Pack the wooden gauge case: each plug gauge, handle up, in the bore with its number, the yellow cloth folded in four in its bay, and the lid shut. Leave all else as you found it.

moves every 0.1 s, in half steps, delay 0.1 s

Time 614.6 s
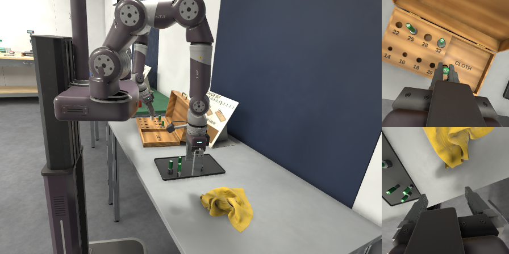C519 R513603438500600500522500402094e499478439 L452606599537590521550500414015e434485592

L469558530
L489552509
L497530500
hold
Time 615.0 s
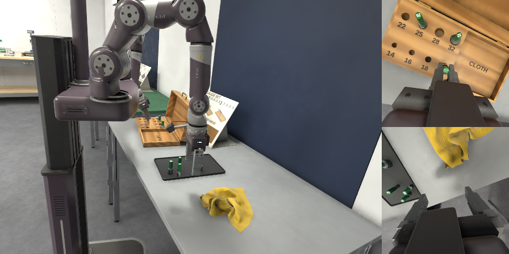C519 R513603438500600500522500402094e499478439 L447618604536591522552500414015e426496599

hold
hold
hold
L498500499
hold
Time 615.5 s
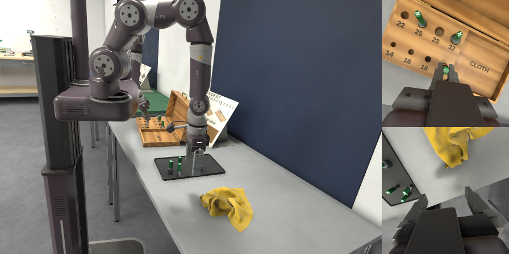C519 R513603438500600500522500402094e499478439 L447618604536591522552500414015e426497599

hold
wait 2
L500496497
L501496496
hold
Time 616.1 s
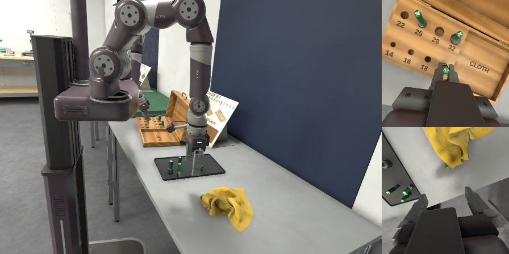C519 R513603438500600500522500402094e499478439 L447618604536591522552500414015e426497599

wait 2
L498500499
L500504500
L502508501
L502510501
